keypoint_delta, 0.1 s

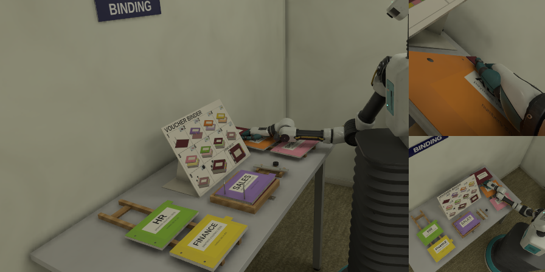R 163 715 1664, -49 84 22, -79 -54 28, 0, tips 56 99 78, 22 68 96, 5 62 96, -13 59 92, -31 60 84. Base. Camera 696, -3 36 93, 100 9 0

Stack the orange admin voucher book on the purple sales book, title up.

R501501500496500490497500492t499501500i500495496m500496495r500497496l501497497 B500500500
